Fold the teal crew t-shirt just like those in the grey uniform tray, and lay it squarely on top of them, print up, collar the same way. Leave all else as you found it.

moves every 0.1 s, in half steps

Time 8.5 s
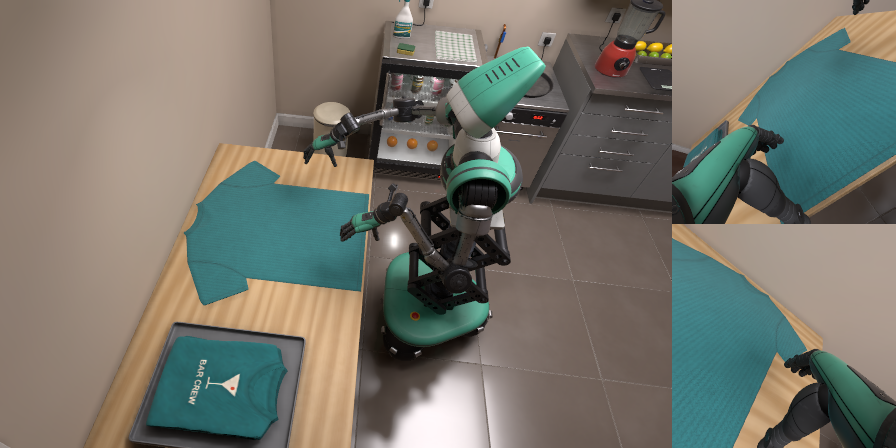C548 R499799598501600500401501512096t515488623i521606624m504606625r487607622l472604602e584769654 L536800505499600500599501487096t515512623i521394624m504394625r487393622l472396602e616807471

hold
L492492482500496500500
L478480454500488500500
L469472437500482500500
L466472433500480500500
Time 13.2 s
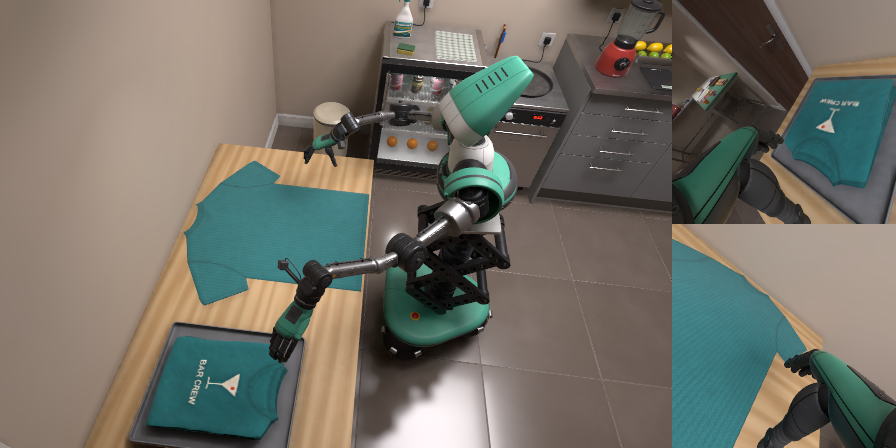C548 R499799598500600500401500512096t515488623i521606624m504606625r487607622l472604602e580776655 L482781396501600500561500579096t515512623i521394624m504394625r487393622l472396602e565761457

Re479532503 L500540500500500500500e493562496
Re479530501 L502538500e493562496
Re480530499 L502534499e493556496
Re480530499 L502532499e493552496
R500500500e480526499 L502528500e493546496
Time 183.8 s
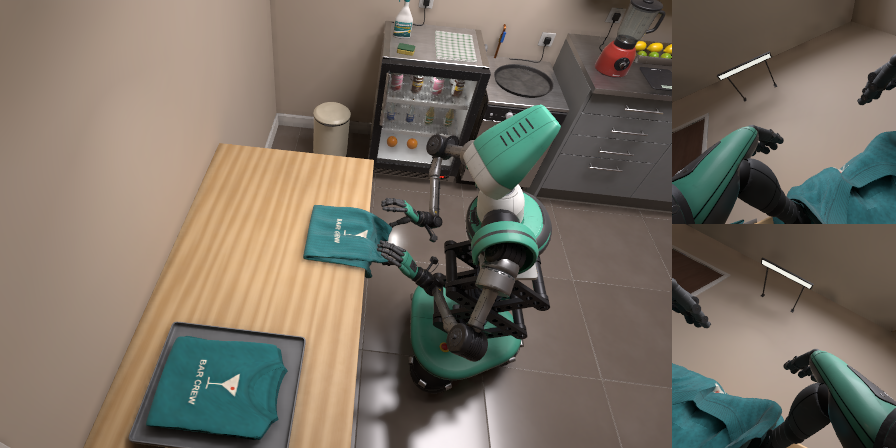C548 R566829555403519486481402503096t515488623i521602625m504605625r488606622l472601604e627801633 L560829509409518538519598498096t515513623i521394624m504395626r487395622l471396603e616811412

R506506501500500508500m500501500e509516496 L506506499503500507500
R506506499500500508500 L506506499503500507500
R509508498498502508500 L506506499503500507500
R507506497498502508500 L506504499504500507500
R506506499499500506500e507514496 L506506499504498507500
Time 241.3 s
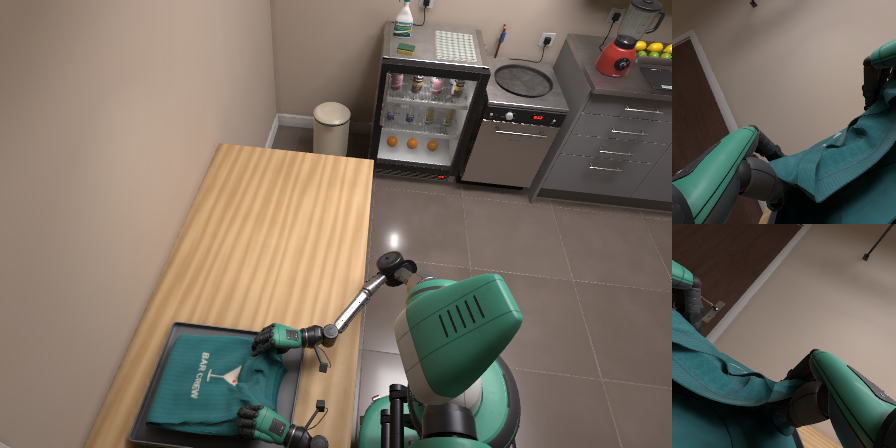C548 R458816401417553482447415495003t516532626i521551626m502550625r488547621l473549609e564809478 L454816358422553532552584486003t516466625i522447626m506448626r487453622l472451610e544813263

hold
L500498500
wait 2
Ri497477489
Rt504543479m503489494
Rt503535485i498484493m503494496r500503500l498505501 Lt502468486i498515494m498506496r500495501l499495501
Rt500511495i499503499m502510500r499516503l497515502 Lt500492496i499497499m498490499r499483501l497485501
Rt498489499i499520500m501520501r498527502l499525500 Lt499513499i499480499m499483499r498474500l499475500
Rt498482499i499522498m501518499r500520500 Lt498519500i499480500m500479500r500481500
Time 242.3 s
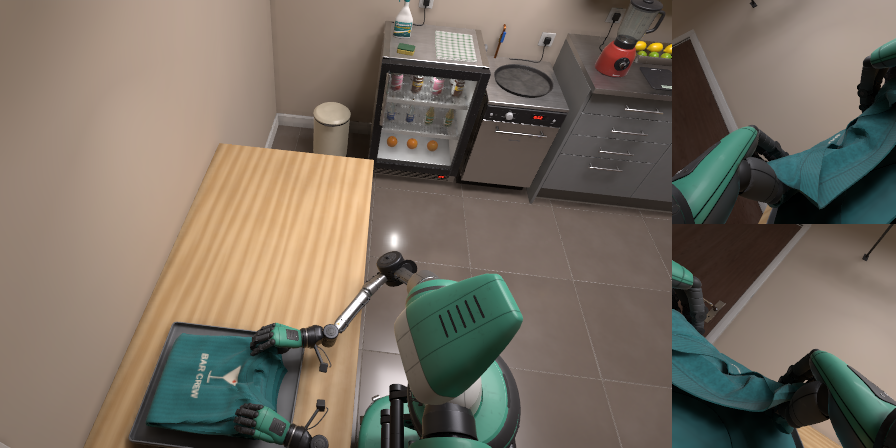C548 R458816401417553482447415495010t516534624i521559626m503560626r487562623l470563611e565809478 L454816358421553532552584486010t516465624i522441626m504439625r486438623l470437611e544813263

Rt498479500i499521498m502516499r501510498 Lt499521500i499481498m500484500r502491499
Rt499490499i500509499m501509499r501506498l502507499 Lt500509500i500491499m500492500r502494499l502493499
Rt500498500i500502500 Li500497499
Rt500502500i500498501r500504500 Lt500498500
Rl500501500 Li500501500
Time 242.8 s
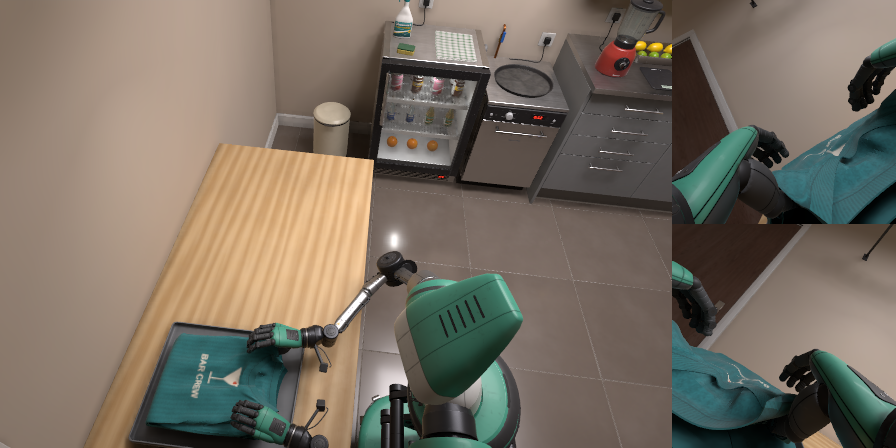C548 R458816401417553482447415495045t515516624i521577625m504576625r488576621l473578609e565809478 L454816358422553532552584486044t515483624i521423625m504424625r488424621l472422609e544813263

Lt500499500
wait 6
R502500500 L502500499
R506500501 L506500499
R508498502e501492506 L507498497
R506498501 L507498497
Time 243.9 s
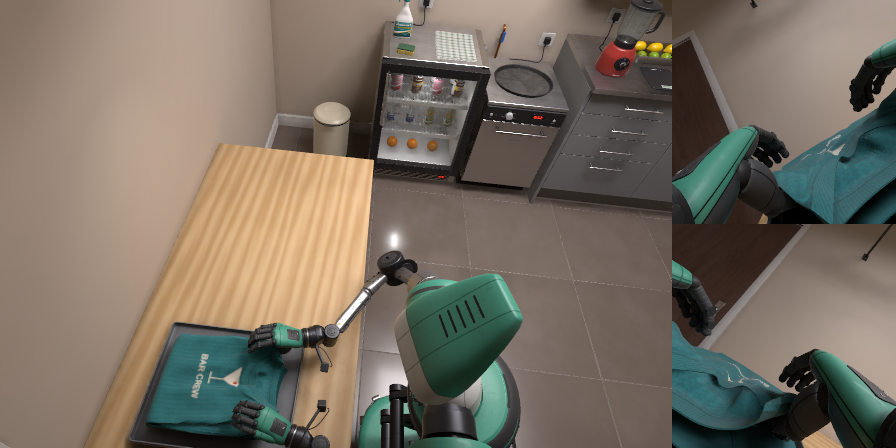C548 R459816401417553482447415495043t515518624i521576626m504576625r488576621l472578609e565808478 L455816358421553531552584486043t515482624i521424625m504424625r488424621l472422609e544813262

R506500499 L506498499
R508500500 L506500499
R510500502 L511500496500500502500
R514500503501500502500 L515500495
R518498502 L515500495501500502500e506494491
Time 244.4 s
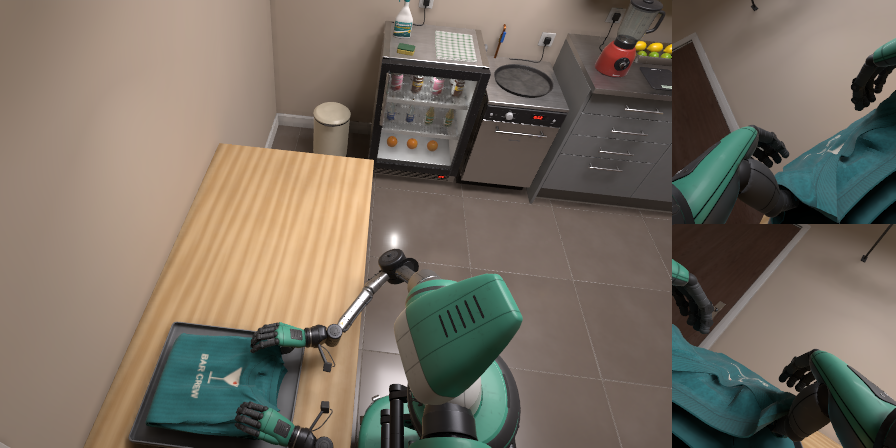C548 R461816402417552483448415495043t515518624i521576626m504576625r488576621l472578609e566807479 L458816357421553531551585486043t515482624i521424625m504424625r488424621l472422609e546813261

R518498502500500502500 L516498493
R516500504 L516498493
R516500504 L515500495
R516500504500500502500 L515500495
R518500502 L516500493501500502500
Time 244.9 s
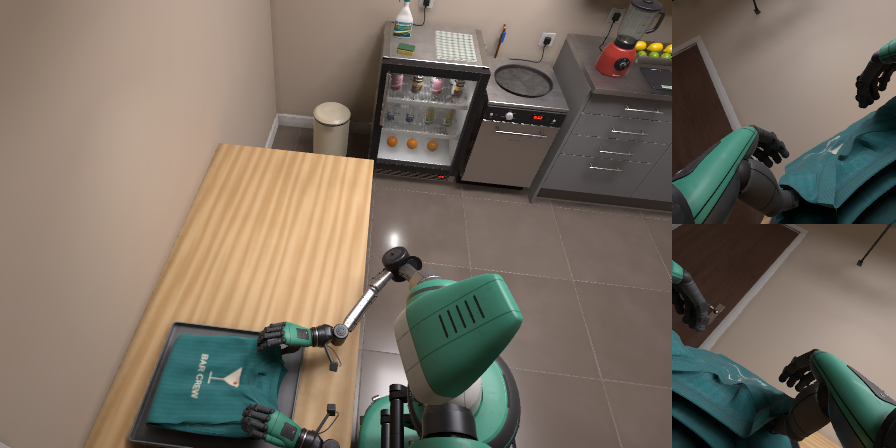C548 R465816403416551483449414495043t515518624i521576626m504576625r488576621l472578609e570806481 L462816356421552532550585486043t515482624i521424625m504424625r488424621l472422609e548812259

R518500502500500502500 L516498493
R516498504 L517498496
R516500504 L515500495500498502500
R518500502500500502500 L516500493
R520500503 L520500494
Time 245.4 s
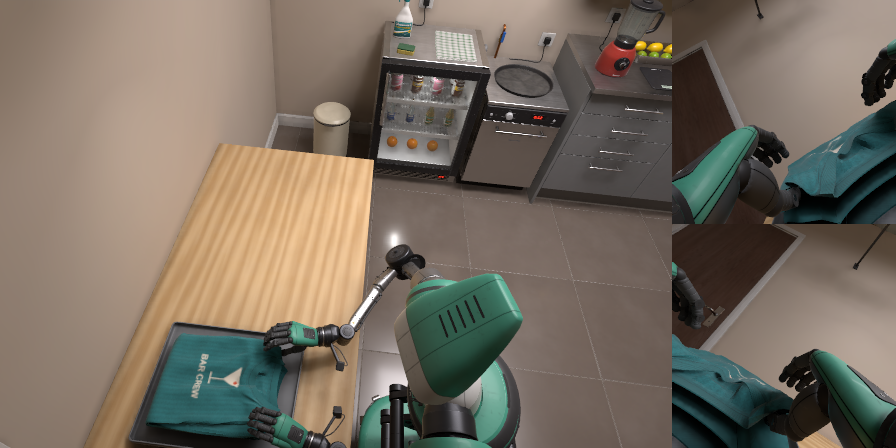C548 R470816403415550482450414496043t515518624i521576626m504576625r488576621l472578609e573805483 L466816354419550531549586487043t515482624i521424625m504424625r488424621l472422609e551811257

R522500503 L522500495502500500500
R522498501 L522498495
R522498501500500502500 L522498495500500502500
R524500503 L522500495
R524500503 L524500495
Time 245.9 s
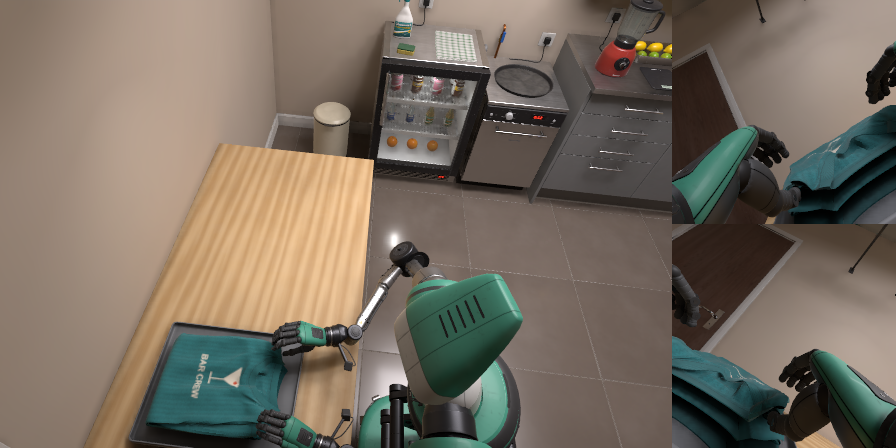C548 R476816404415549482451413496043t515518624i521576626m504576625r488576621l472578609e576803485 L472816353419549532548587487043t515482624i521424625m504424625r488424621l472422609e554810254

R522498503 L524498495
R522498501500500502500 L524498495501500502500
R522498501 L522498495
R522498501 L520498494
R520496501 L519496496e504486491
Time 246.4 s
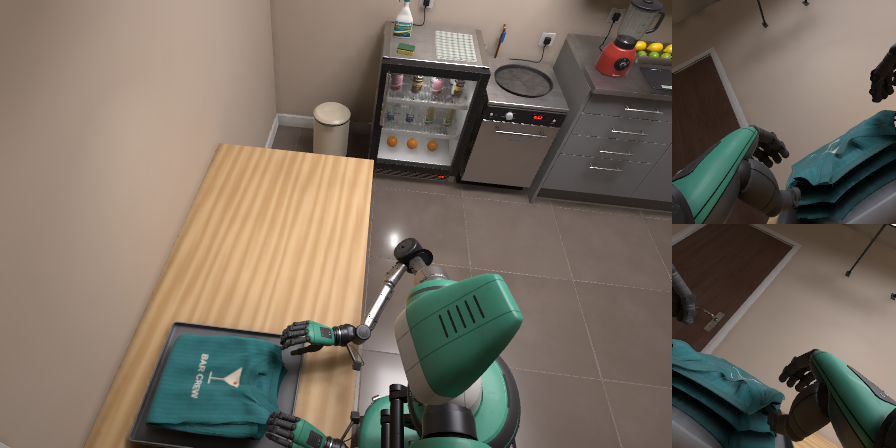C548 R482815405414548482452412496043t515518624i521576626m504576625r488576621l472578609e580800486 L478815351418548532547588488043t515482624i521424625m504424625r488424621l472422609e558808252

R520496501 L519496496
R515498499 L513496497
L506500499
hold
hold
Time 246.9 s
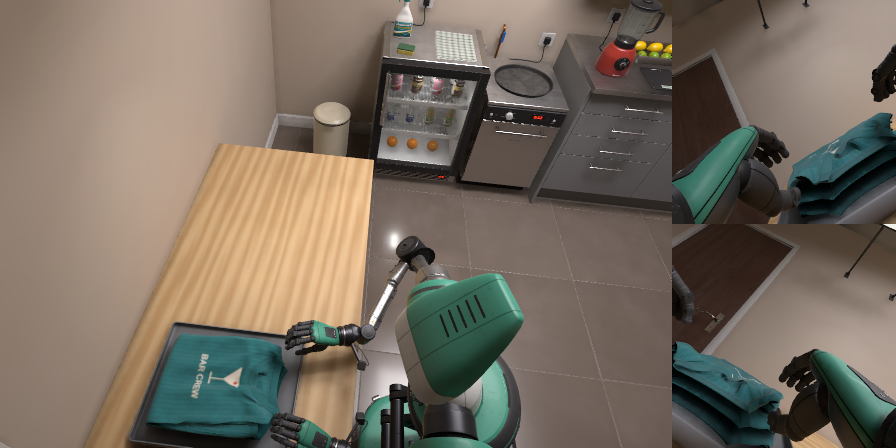C548 R485815405414548482452413496043t515518624i521576626m504576625r488576621l472578609e581799487 L481815351418548532547588488043t515482624i521424625m504424625r488424621l472422609e558807251

R500498500
hold
R500496500 L500496500
R502486500e506492499 L500486500e514500503
R502472500e516486493 L502472500e529496507
R502458500500500502500e525480489 L504458501e537486510
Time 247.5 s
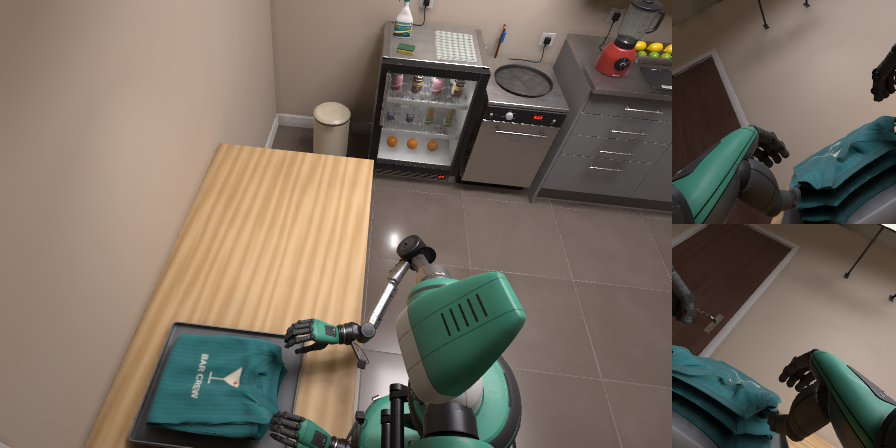C548 R485812405414548482452412496043t515518624i521576626m504576625r488576621l472578609e583797487 L481811351418548532547588488043t515482624i521424625m504424625r488424621l472422609e561806251

R502450500e528478486 L502450499500500502500e536480512
R502448500e525474487 L500446498e534478514
R500452500e524474487 L500452500e530478513
R500456500e522476487 L500458500e527476515
R500460500e520476486 L500460500e525474514
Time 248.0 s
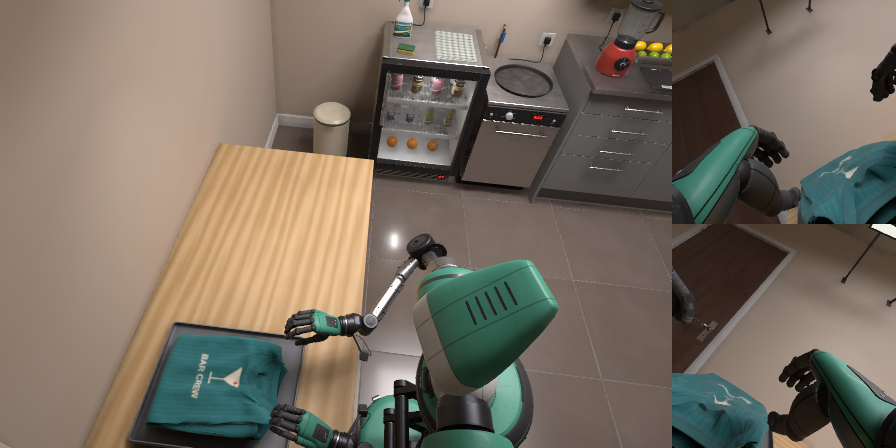C548 R485798405414547482452412496043t515518624i521576626m504576625r488576621l472578609e589791483 L481798351418548532546588488043t515482624i521424625m504424625r488424621l472422609e570800255

R500462500e520474486 L500460500e525474514
R500460500e520474486 L500460500e525474516
R500460500e520476484 L500460500e525474516
R500462500e521478482 L500460502e525476518
R500460500e522480483 L500460500e527478518
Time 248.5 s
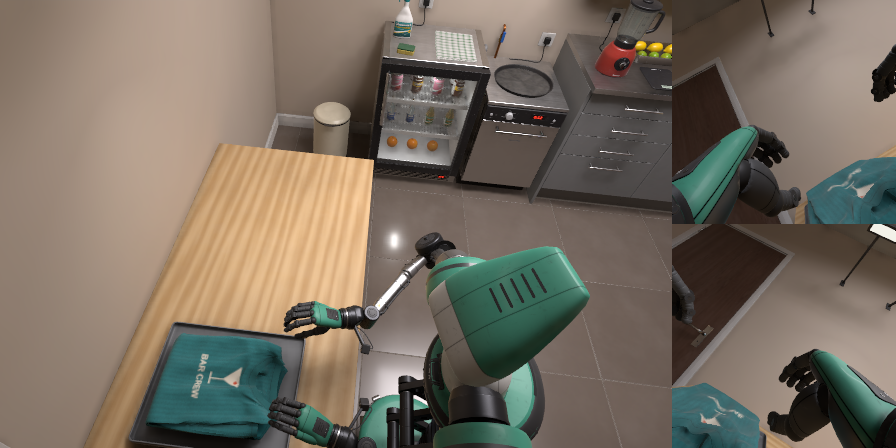C548 R485787405414547482452412496043t515518624i521576626m504576625r488576621l472578609e594784479 L481787351418548532546588488043t515482624i521424625m504424625r488424621l472422609e576793259

R500460502e523482481 L500460500e530480521
R500462500e526486475 L500462500500500498500e533482526
R500466500500500498500e530490468 L500466500e538484531
R500476500e533496463 L500476500e542490539
R500488500e532512460 L500488500e540506540
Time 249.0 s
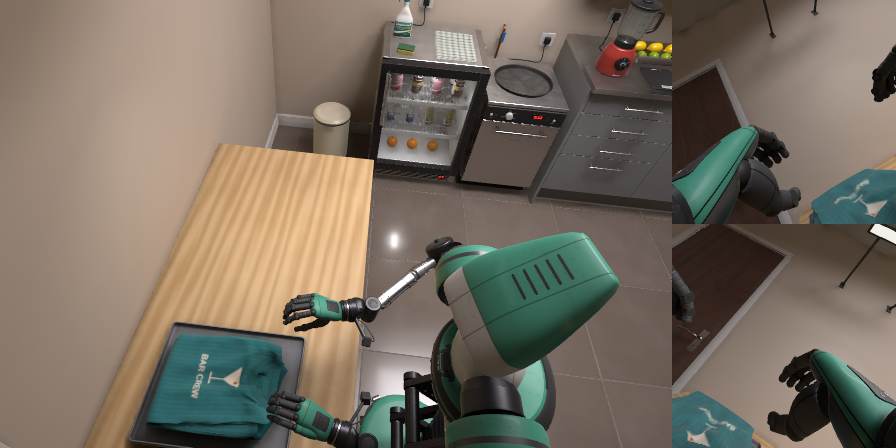C548 R485778405414548482452413496043t515518624i521576626m504576625r488576621l472578609e602780471 L481777351418548532547587488043t515482624i521424625m504424625r488424621l472422609e586789267

R500498500e523520470 Le528514529
Re509514486
hold
hold
hold
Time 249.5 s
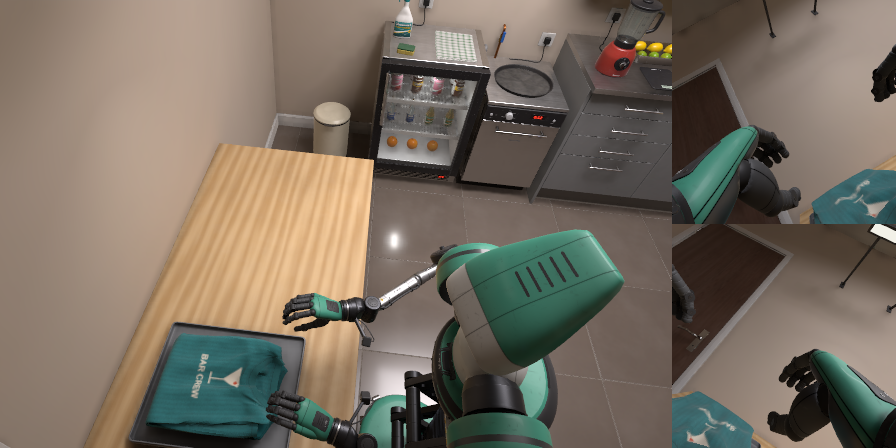C548 R485778405414548482452413496043t515518624i521576626m504576625r488576621l472578609e605783467 L481778351418548532547587488043t515482624i521424625m504424625r488424621l472422609e589790271

R495496503501500496500t500494500i500506500m500505500r500506500l500505500 L496496499499500496500t500506500i500494500m500494500r500494500l500494500
R490494506502500490500t500489500i500511500m500511500r500511500l500511500 L488496497496502491500t500511500i500489500m500489500r500488500l500489500
R486494509503500486500t500484500i500516500m500515500r500516500l500514498 L483496494495502487500t500516500i500484500m500484500r500484500l500486498
R484496509501498486500t500487500i500513499m500513500r500513500l500511497 L483498494495500485500t500513500i500487500m500487500r500487500l500490497
R481494510502498484500 L481496494495500485500l500494498
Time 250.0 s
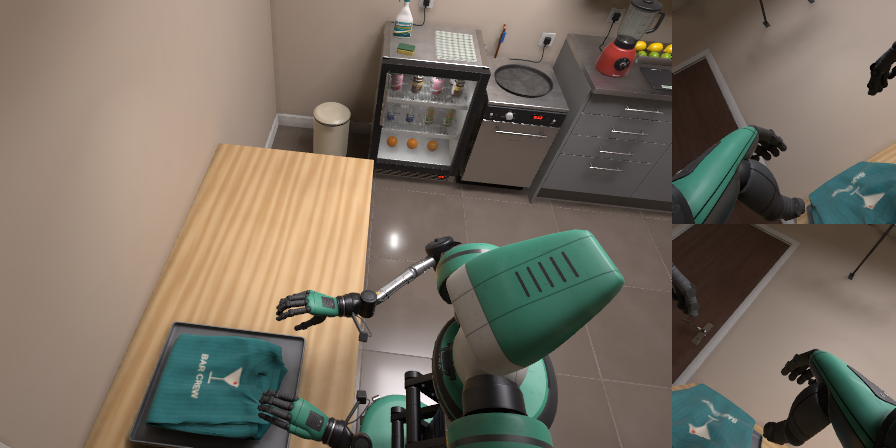C548 R482777406419556482444417495073t515503624i521591626m504591625r488592622l473591609e599778473 L478777350423556531554583485074t515497625i521408625m504408626r488408622l472409608e581786266

R481494512504500482500i500503500 L481494494493502484500
R479494512504500481500 L479496491492502482500
R476496513505498479500 L476496490492502480500l500498499
R476494515503498478500 L474496490493502478500
R476494515503500478500 L474494490493502478500
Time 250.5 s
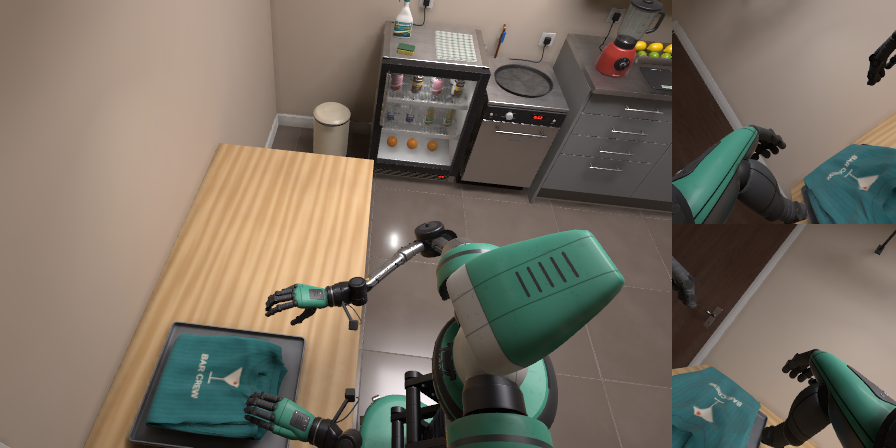C548 R477777410431570484430429491079t515500624i521594626m504594625r488595622l473592608e589768479 L472777347435571528568571480080t515500625i521406625m504406626r488405622l473406608e569777260

R476494515505500477500 L473494492493502478500
R474494515503498476500 L471494491491502477500
R474492515503498476500 L471496491491502477500
R474494516503500476500 L472496489493500478500
R474494515503500476500 L474496490493500478500
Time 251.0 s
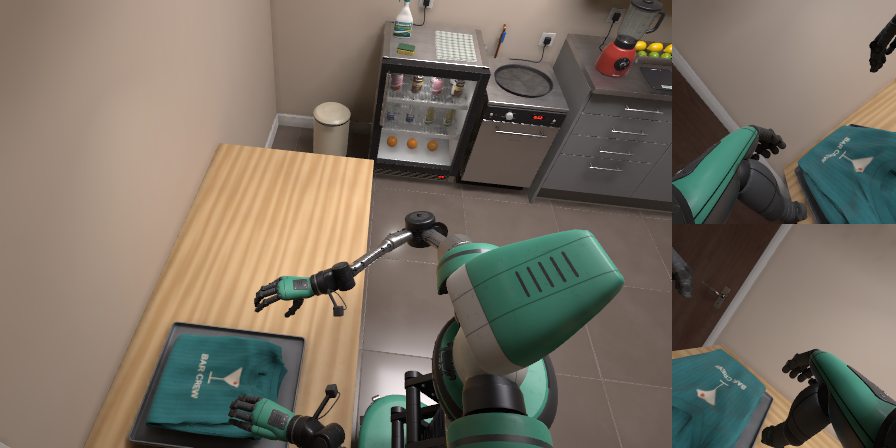C548 R470776414448584487416447488079t515500624i521594626m504594625r488595622l473592608e578760481 L465776344451584522581553474080t515500625i521406625m504406626r488405622l473407608e557769259

R475494513503498478500 L473494492493502478500
R475494513505498479500 L473494492492502480500
R476496513505498479500 L475494492492502480500
R479496512503500480500 L477496493494500482500
R479496512502500482500 L477496493494500482500
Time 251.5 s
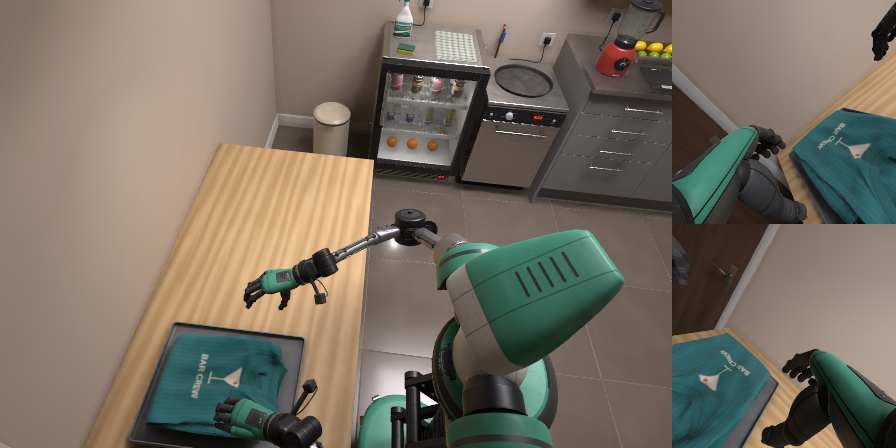C548 R464776418467594489407465485079t515500624i521594626m504594625r488595622l473592608e569756479 L458776342469594517589535470080t515500625i521406625m504406626r488405622l473407608e547764263

R481496510504500484500 L479496493493502484500
R484496509503500486500 L481496494495502487500
R486498507501500486500 L485498494497500487500
R488498507501498488500 L487496495496500489500
R493498504
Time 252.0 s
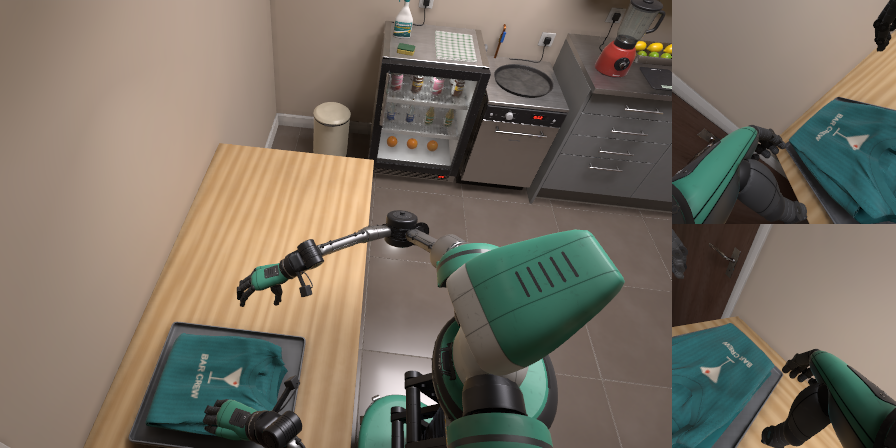C548 R461775420480598491404479484079t515500624i521594626m504594625r488595622l473592608e562755476 L454775340482598513592521468080t515500625i521406625m504406626r488405622l473407608e541761267

R498498501
hold
hold
R512496503t500497500i500503500m500503500r500503500l499506498 L510498494t500503500i500497500m500497500r500497500l499495498e505492487
R523494505t500491499i500505500m500509500r500508500l500507497 L521496490t500509500i500492500m500492500r500492500l499491496
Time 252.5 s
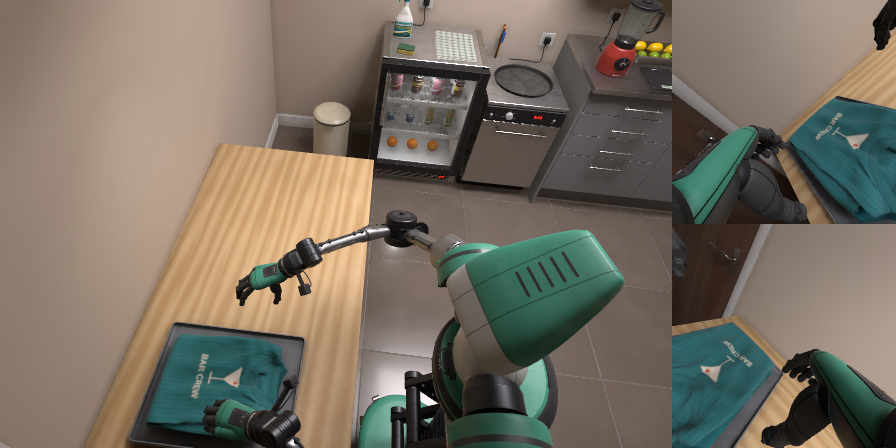C548 R461775420480598491404479484081t515499624i521595626m504595625r488595622l473593608e562754476 L454775340482598512592521468081t515501625i521405625m504405626r488405622l473406607e541760267

R534492506t501489499i500510499m500512500r500509500l499511495 L532492487t500511499i500492500m500489500r500491500l500490495
R539492507500500502500i500508499r500507500l500507496e531484526 L537490484500500502500r500493500l500493496
R545490510r500505500l499506497 L541490483t500504499i500496499r500495500
R547490511500500502500t500499500 L543488481501500502500
R547490511 L544490479
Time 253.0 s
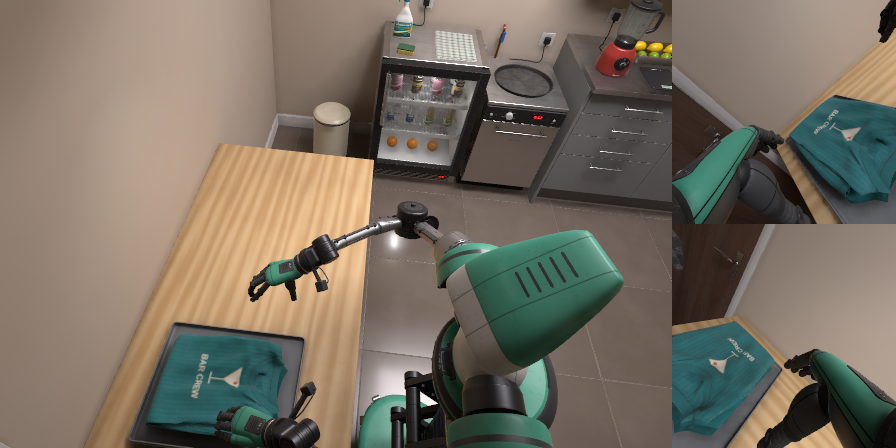C548 R472773423479597491404477484096t515488623i521604625m504606625r487607622l472603603e571751483 L464773335480597512592523468096t515512623i521395624m504394626r488393622l473398603e548759259

R547490511500500502500 L544490479
R545490510 L541492483500500500500
R541490509 L537492484
R535494508500500500500 L530492484500500500500
R527494506 L525494487
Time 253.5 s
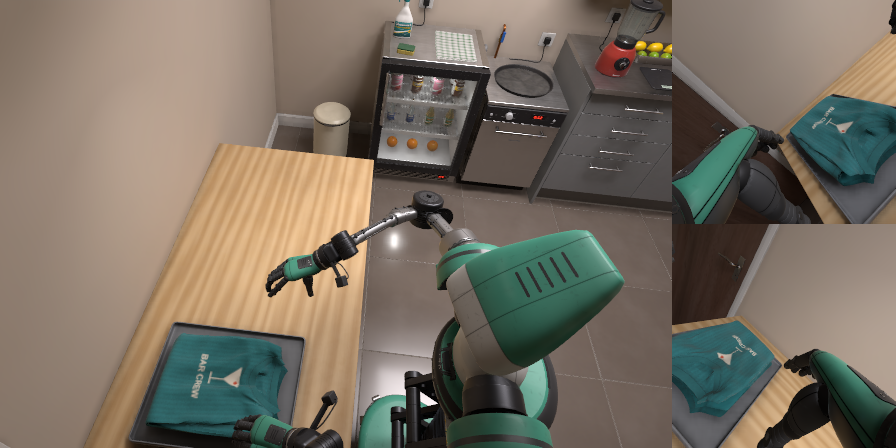C548 R483771425477597491404476484096t515488623i521604625m504606625r487607622l472605602e582745488 L474770331479597513592524468096t515512623i521394624m504394626r488393622l473398604e556755251

R516496504 L514498493500500500500
hold
hold
hold
hold
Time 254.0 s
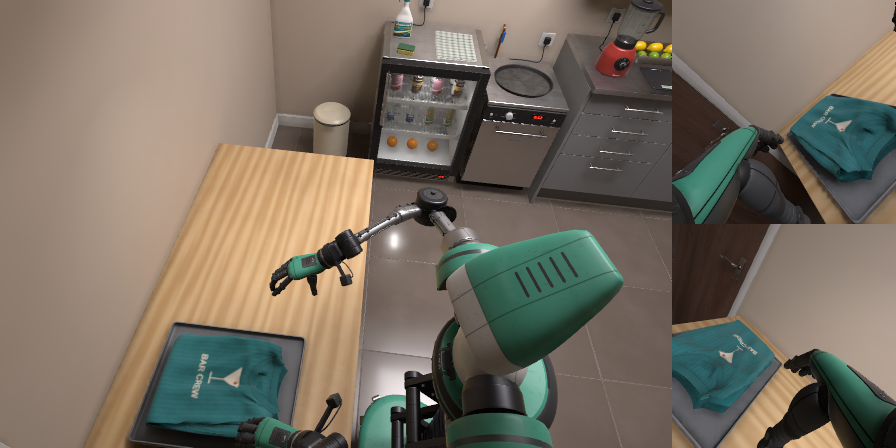C548 R485770426477597491404476484096t515488623i521604625m504606625r487607622l472605602e584743489 L476770330479597513592524468096t515512623i521394624m504394626r488393622l473398603e557754249

L502498500
hold
hold
hold
hold
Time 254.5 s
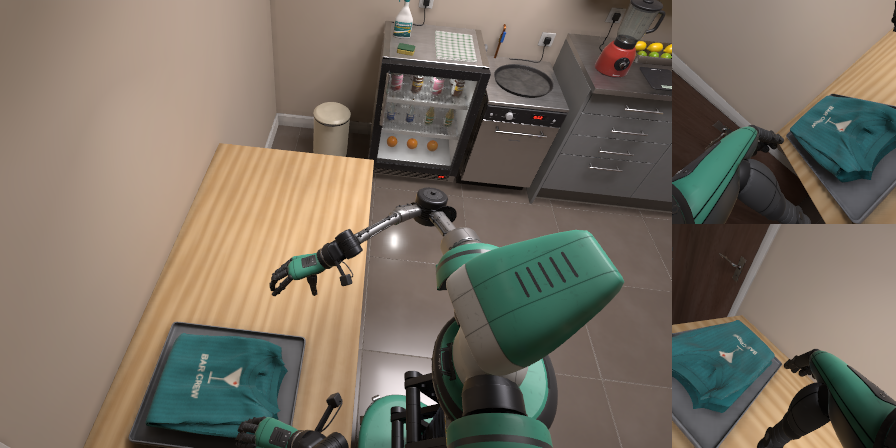C548 R485770426477597491404476484096t515488623i521604625m504606625r487607622l472605602e584743489 L476770330479597513592524468096t515512623i521394624m504394626r488393622l472397603e557754249

hold
hold
hold
R500500500
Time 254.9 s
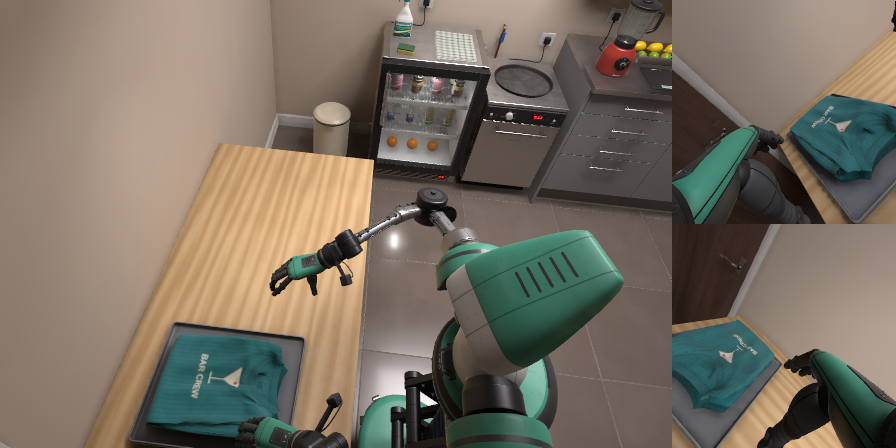C548 R485770426477597491404476484096t515488623i521604625m504606625r487607622l472605602e584743489 L476770330479597513592524468096t515512623i521394624m504394626r488393622l472397603e557754249

done
